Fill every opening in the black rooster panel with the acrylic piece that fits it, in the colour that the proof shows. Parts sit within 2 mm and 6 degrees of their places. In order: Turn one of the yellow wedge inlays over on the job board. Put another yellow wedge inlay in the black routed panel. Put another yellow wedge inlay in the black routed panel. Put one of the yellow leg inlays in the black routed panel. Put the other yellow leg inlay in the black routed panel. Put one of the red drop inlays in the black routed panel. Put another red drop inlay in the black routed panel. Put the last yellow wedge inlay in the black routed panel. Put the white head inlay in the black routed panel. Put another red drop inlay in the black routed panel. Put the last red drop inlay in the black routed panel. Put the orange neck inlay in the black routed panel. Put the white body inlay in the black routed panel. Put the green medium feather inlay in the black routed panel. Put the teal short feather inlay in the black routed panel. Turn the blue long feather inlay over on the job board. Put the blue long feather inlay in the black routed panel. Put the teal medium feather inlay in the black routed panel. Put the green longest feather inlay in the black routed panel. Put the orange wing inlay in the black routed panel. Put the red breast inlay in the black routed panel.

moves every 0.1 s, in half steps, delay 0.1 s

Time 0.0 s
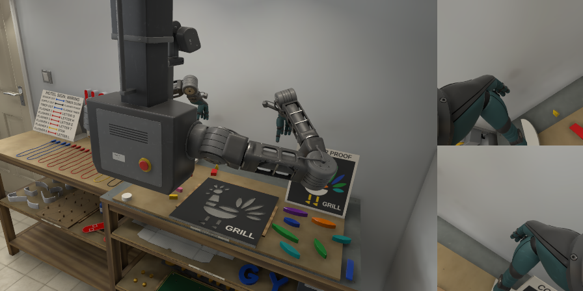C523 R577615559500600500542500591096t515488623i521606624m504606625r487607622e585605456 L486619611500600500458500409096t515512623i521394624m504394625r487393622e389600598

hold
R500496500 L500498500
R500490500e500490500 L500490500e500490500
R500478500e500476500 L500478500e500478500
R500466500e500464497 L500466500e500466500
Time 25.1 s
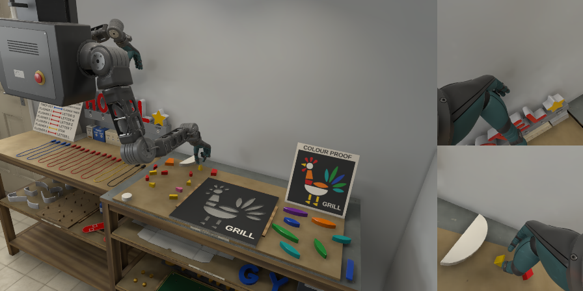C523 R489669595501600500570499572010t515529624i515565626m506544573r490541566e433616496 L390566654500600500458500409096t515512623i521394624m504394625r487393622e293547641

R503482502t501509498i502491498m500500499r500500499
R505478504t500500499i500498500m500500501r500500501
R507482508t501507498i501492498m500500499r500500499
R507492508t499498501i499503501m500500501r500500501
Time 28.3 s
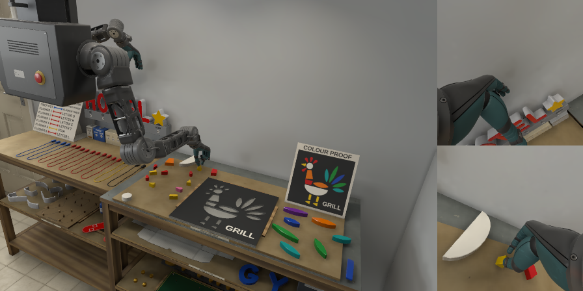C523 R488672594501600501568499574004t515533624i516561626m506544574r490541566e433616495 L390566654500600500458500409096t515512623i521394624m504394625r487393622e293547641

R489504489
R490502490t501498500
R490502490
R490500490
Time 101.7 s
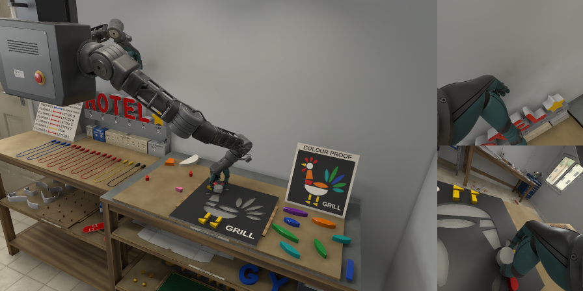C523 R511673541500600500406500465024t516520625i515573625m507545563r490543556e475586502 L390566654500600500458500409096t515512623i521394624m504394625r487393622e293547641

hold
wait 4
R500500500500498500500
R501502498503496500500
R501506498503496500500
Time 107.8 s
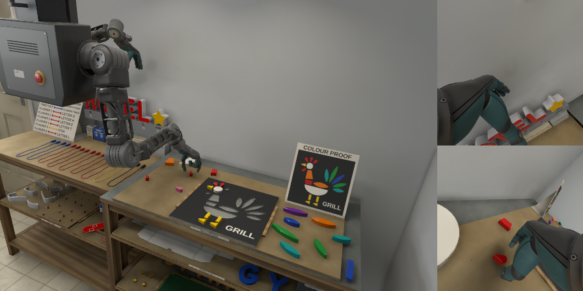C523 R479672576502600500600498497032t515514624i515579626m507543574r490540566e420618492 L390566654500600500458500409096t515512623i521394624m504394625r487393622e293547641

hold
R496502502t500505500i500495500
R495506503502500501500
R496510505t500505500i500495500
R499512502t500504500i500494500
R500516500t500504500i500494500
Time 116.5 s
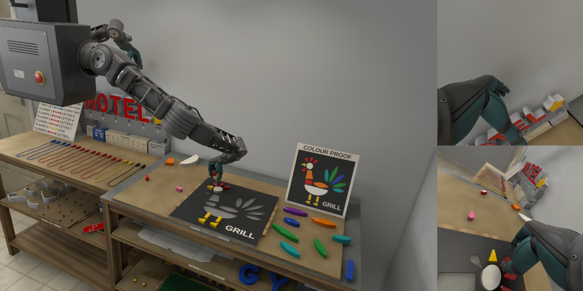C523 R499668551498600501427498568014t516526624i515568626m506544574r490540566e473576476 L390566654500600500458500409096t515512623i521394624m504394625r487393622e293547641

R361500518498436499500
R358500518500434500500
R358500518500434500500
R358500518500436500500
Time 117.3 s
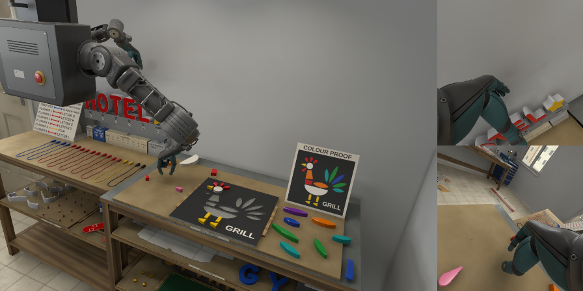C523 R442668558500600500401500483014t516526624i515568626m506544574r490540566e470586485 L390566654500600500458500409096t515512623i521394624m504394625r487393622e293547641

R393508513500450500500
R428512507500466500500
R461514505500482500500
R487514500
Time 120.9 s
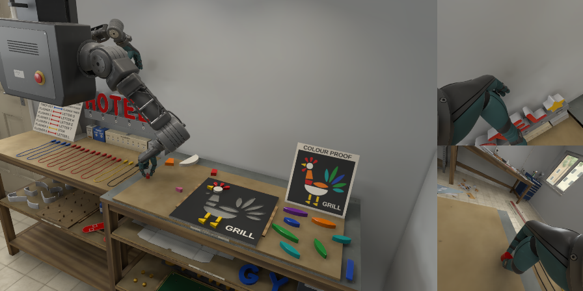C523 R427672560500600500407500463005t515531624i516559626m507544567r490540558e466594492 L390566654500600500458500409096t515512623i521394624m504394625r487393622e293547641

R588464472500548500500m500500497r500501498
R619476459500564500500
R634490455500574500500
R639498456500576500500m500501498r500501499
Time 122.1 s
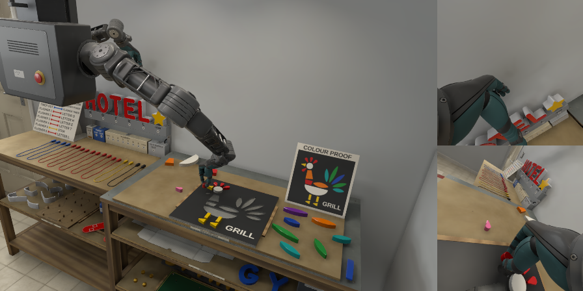C523 R497669537499600500445499584006t515531624i516559626m507545563r490542556e473564465 L390566654500600500458500409096t515512623i521394624m504394625r487393622e293547641

R508524499
R500518500
R498512499500500497500
R498508499
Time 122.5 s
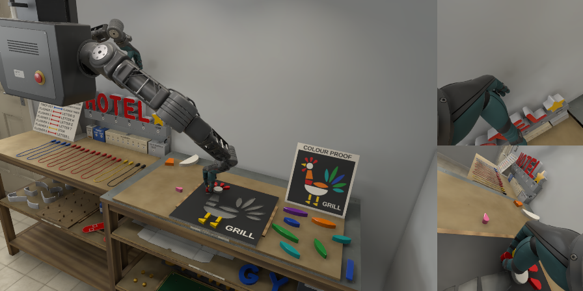C523 R499673536499600500448499585006t515531624i516559626m507545563r490542556e472568466 L390566654500600500458500409096t515512623i521394624m504394625r487393622e293547641

hold
hold
hold
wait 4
R500500503502506501500
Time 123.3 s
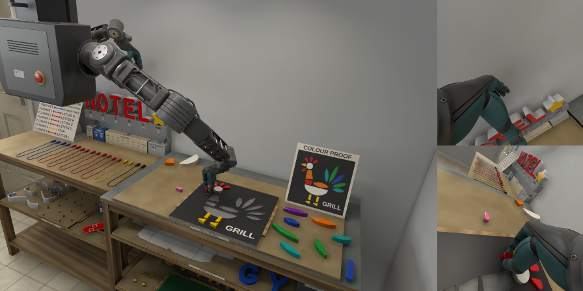C523 R499673536500600500448500585006t515531624i516559626m507545563r490542556e471568466 L390566654500600500458500409096t515512623i521394624m504394625r487393622e293547641

R500502503502512501500
R499504502
R499508502501504498500
R499508502
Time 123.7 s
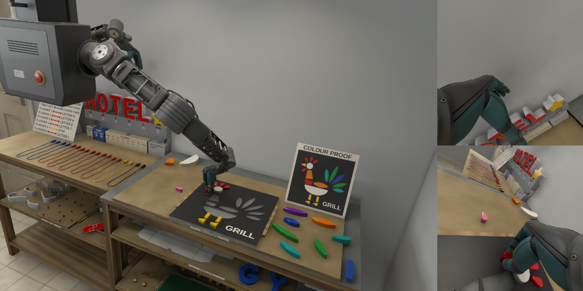C523 R499674537500600501452499588006t515531624i516559626m507545563r490542556e471568465 L390566654500600500458500409096t515512623i521394624m504394625r487393622e293547641

R497508500
R500504500
Rt502510497i501492497r499501500
hold
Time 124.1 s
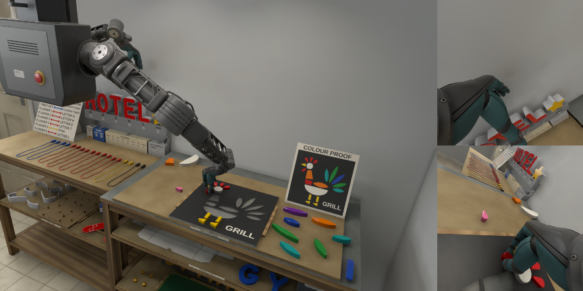C523 R498675537500600502452499588006t515531624i516559626m507545563r490542556e470569465 L390566654500600500458500409096t515512623i521394624m504394625r487393622e293547641

hold
hold
R500502500t501504499i501495499
R500504500500502500500t500499500i500499500
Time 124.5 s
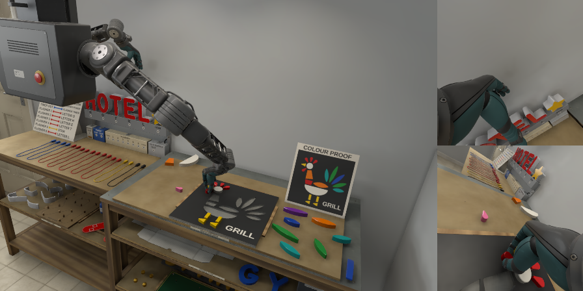C523 R499675537500600502452499588006t516532624i516560626m507545563r489543556e470570465 L390566654500600500458500409096t515512623i521394624m504394625r487393622e293547641

Rt500498500i500502500
R500500500500500500500t500496500i499504500
R500496500t500490500i499512500m500500502r500499502
R500492500t500484500i500518500m500497504r501498506
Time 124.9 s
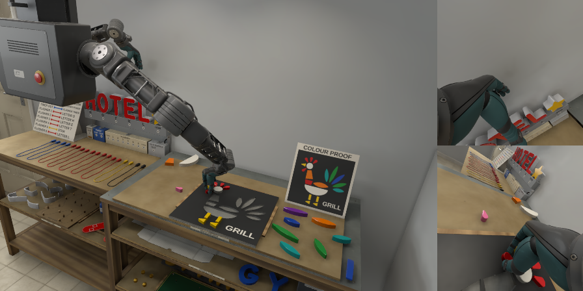C523 R499675537500600502453499588014t515526624i515565626m507545563r489543556e470570465 L390566654500600500458500409096t515512623i521394624m504394625r487393622e293547641

R500488500t500488500m500500505r501497507
R500484503500498500500m500500506r500499506
R495478509500496500500m500500506r500500504e512478501
R487474520500492500500m500500505e516472505
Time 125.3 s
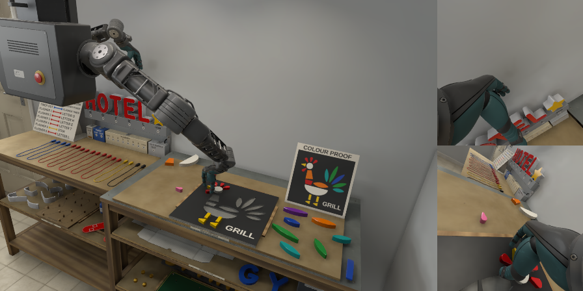C523 R498672538500600502452499587032t515514624i515580626m507544570r490541564e471567465 L390566654500600500458500409096t515512623i521394624m504394625r487393622e293547641

R465474551500480500500m500500504r500500502e523482523
R443480580499468502500
R427488600500460503500e508544545
R420496605499456502500e490580548
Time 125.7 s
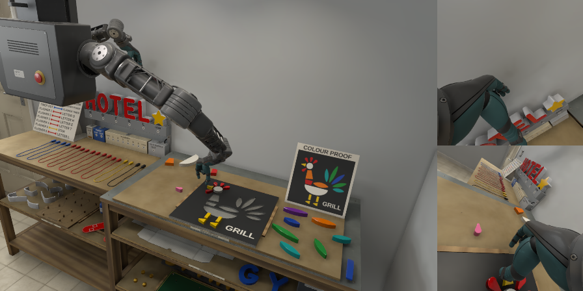C523 R488668552499600501435499576033t515514624i515580626m507544574r490541566e475567471 L390566654500600500458500409096t515512623i521394624m504394625r487393622e293547641

R412502612500454500500
R413500617500452500500
R413498620500452500500
R412496619500452500500
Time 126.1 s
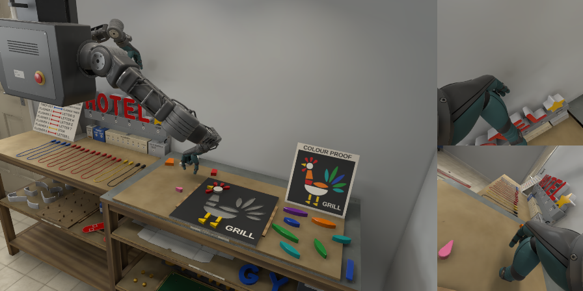C523 R471668574499600500414499551033t515514624i515580626m507544574r490541566e472585487 L390566654500600500458500409096t515512623i521394624m504394625r487393622e293547641

R412496619500452500500
R413496617500452500500
R418500611500454500500
R424504600500458500500
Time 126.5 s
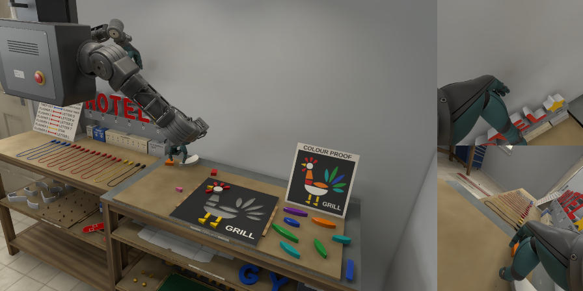C523 R453668598499600500402499520033t515514624i515580626m507544574r490541566e467596513 L390566654500600500458500409096t515512623i521394624m504394625r487393622e293547641

R446510572501470498500
R469516542501482498500
R489518514
R496514505
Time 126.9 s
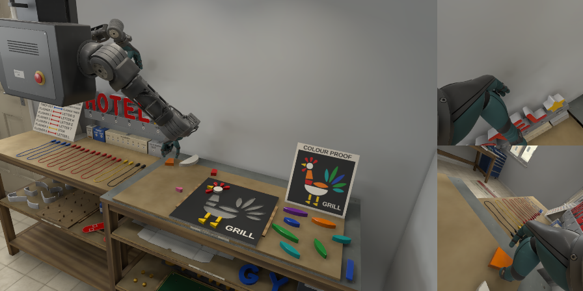C523 R446671608500600500400500505033t515514624i515580626m507544574r490541566e461598528 L390566654500600500458500409096t515512623i521394624m504394625r487393622e293547641

R499510502
R501508498
hold
hold
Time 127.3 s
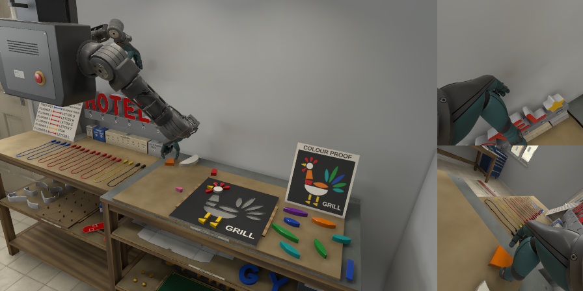C523 R446673608500600500400500505033t515514624i515580626m507544574r490541566e461599528 L390566654500600500458500409096t515512623i521394624m504394625r487393622e293547641

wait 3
R500508500t500503500i500497500
R502516501t500509499i500491499m500500498r500500498
R502520501t500505500i500495500m499500500r500500499
R500518500t500499500i500501500r500500501
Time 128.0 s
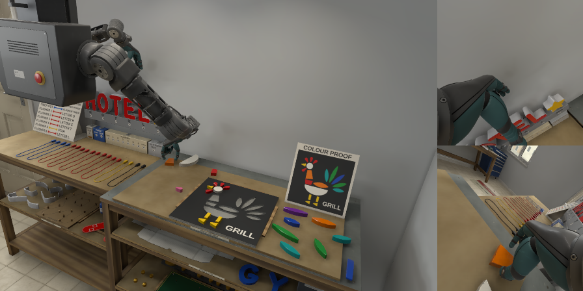C523 R446675608500600500400500505024t515519624i515574625m507544573r490541565e460599529 L390566654500600500458500409096t515512623i521394624m504394625r487393622e293547641

R500514500m500500501r500500501
R500510500
hold
hold
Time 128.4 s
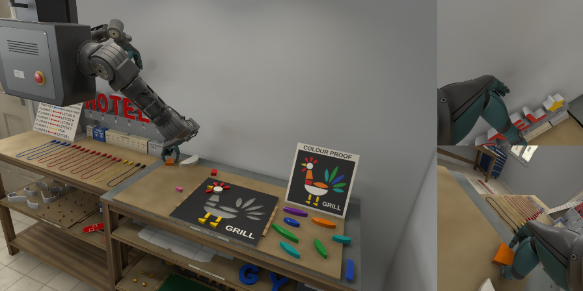C523 R446678608499600500400499505029t515517624i515577625m506544574r490541566e459600529 L390566654500600500458500409096t515512623i521394624m504394625r487393622e293547641

R500500500
hold
Rt500505500i500495500
hold
Rt500505500i500495500
Rt500504500i500495500
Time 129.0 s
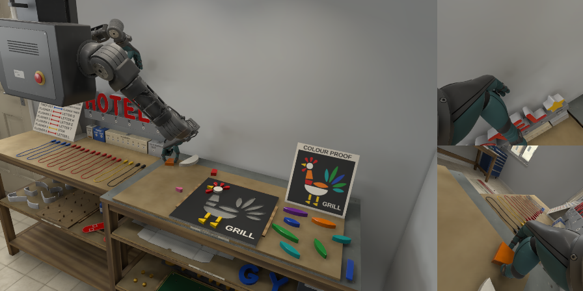C523 R446678608500600500400500505022t515521624i515572626m506544574r490541566e459600529 L390566654500600500458500409096t515512623i521394624m504394625r487393622e293547641

Rt500499500i500499500
Rt500505500i500494499m500500499r500500499
Rt500510498i501489497m500500497r500500497
Rt501514497i502487497
Rm500500497r500500497
Rt501515497i501486497m500500497r500500497
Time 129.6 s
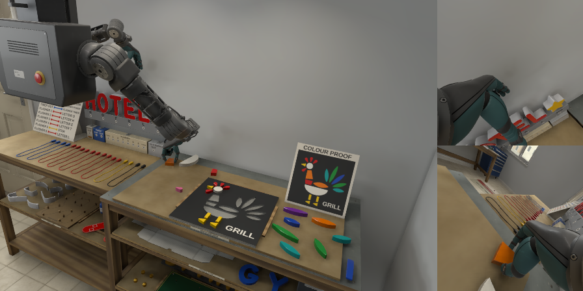C523 R446678608500600500400500505020t515522624i516570625m506544571r490541563e459600529 L390566654500600500458500409096t515512623i521394624m504394625r487393622e293547641

R500498500m500500497
R500488500t501515497m500500497r500500497
R501476498i502485497m500500497
R506462492i502484496m500500497r500501497
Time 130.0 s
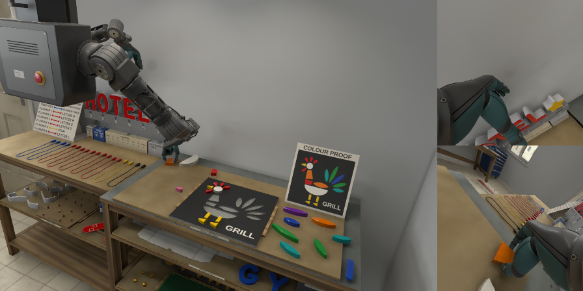C523 R446677608500600500400500505020t515523624i515570625m507544568r490541560e459600529 L390566654500600500458500409096t515512623i521394624m504394625r487393622e293547641

R514452483m500500497
R535456456499502502500
R557468428499506502500t501516496m500501498r500501498
R575484401500508500500e546466406
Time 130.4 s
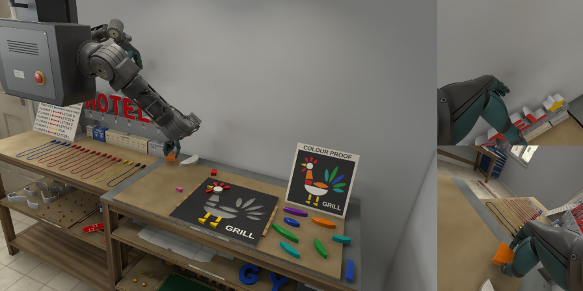C523 R451668602499600500400500506020t515522624i514570625m507544564r490542557e466596518 L390566654500600500458500409096t515512623i521394624m504394625r487393622e293547641

R583494387500508500500
R590500382500508500500
R588502381499508502500
R590502382499508502500
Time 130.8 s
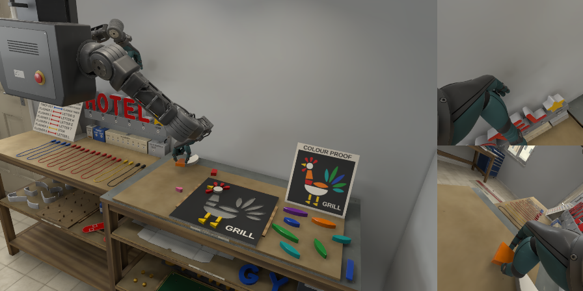C523 R467666579500600500401500511020t515523624i514570625m507545563r490542556e473587498 L390566654500600500458500409096t515512623i521394624m504394625r487393622e293547641

R590500382500510500500
R591500381500510500500
R591502381500508500500
R590502382500508500500
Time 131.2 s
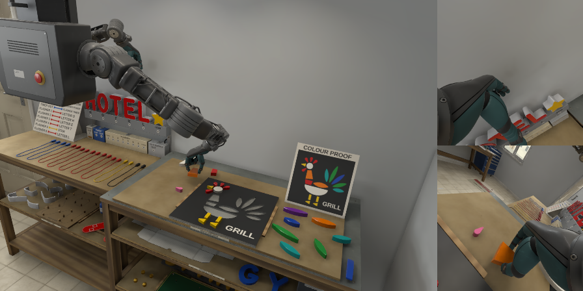C523 R485666555499600500402499518020t515523624i514570625m507545563r490542556e477576484 L390566654500600500458500409096t515512623i521394624m504394625r487393622e293547641

R586502384498508499500
R578506394498508499500e507466478
R568512411500506500500e503484490
R544520441
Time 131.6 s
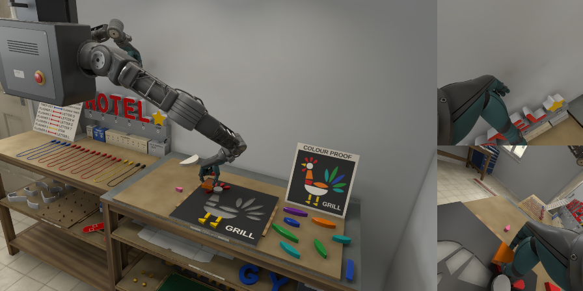C523 R502667533499600500403499523020t515523624i514570625m507545563r490542556e478569479 L390566654500600500458500409096t515512623i521394624m504394625r487393622e293547641

R522526469
R505526491
R500522497t500516496r500501500
R500514500498500499500
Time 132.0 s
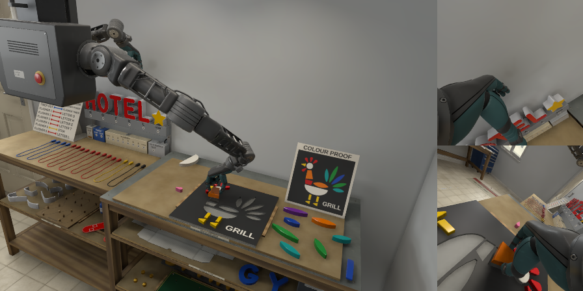C523 R507672526499600500403499524020t515523624i514570625m507545563r490543556e477573480 L390566654500600500458500409096t515512623i521394624m504394625r487393622e293547641

R500510500
hold
hold
hold
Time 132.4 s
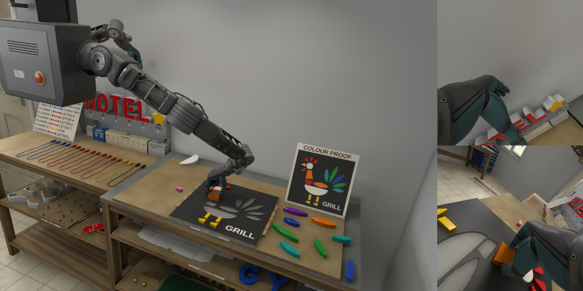C523 R507674526499600500403499524020t514523624i514570625m507545563r490543556e477574481 L390566654500600500458500409096t515512623i521394624m504394625r487393622e293547641

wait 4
R502500501500502500500
R500502503497504500500
R499504502
R497508500
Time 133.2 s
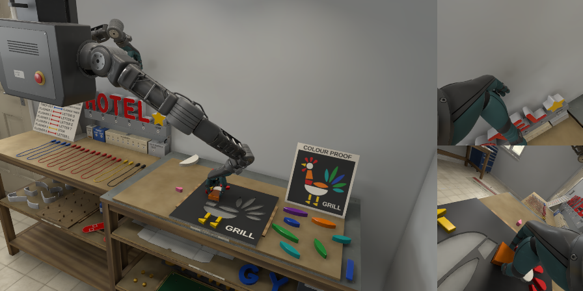C523 R507674527499600499403500525020t514523624i514570625m507545563r490543556e477574481 L390566654500600500458500409096t515512623i521394624m504394625r487393622e293547641

R498510499
R500508500
hold
R501502498
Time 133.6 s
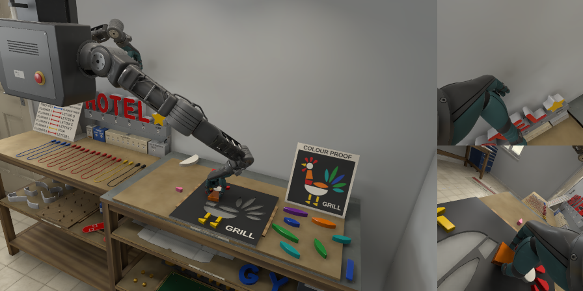C523 R507676527499600498403500525020t514523624i514570625m507545563r490543556e476576482 L390566654500600500458500409096t515512623i521394624m504394625r487393622e293547641

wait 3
Rt500508499i501492499
R500502500500502500500t501500500i500499500
R500502500500500500500t500498500i500502500
Rt500496500i500504500
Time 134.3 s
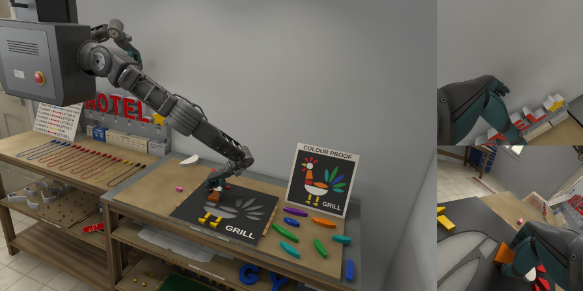C523 R507676526499600498403500526023t514521624i514572626m507545563r490543556e476576482 L390566654500600500458500409096t515512623i521394624m504394625r487393622e293547641

R502496501t500490500i500510500m500499503r500499502
R500494500t500482500i500519500m500499506r500499505
R500488500t501486500i501515500m500500506r500499505
R499484502m500500506r500499505
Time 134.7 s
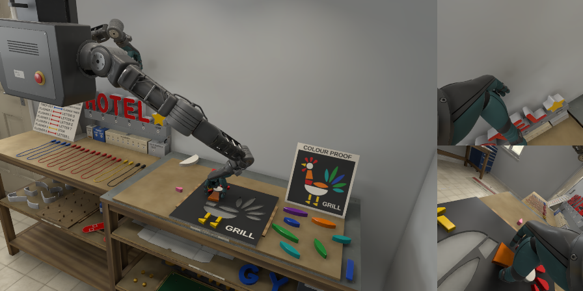C523 R507675527499600499403500525046t514505624i514589626m507544568r490542560e476575481 L390566654500600500458500409096t515512623i521394624m504394625r487393622e293547641

R497476510m500500505r500499505
R492472527500502500500r500499504
R479474562500506500500m500500502r500499503
R463480598502510501500
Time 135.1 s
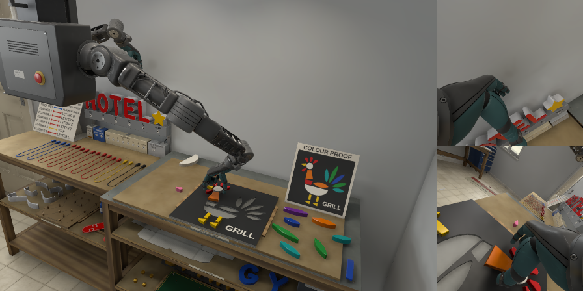C523 R505670532500600498404500527049t515503624i515591626m507544573r490541565e477572481 L390566654500600500458500409096t515512623i521394624m504394625r487393622e293547641

R450490629502514501500
R447496639500514500500
R445498645500514500500e492546562
R445498645503514500500e491544569
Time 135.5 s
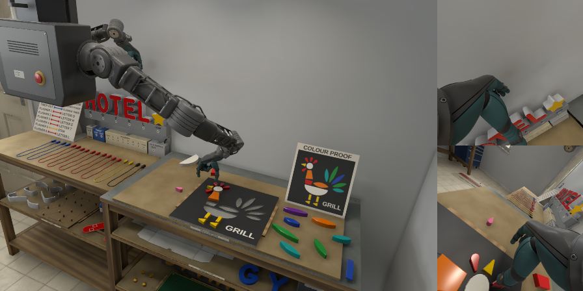C523 R495668559499600498407500536049t515503624i515591626m507544574r490540566e476580490 L390566654500600500458500409096t515512623i521394624m504394625r487393622e293547641

R446498646503516500500
R446500643502514501500
R445500645500514500500
R446500643501514498500
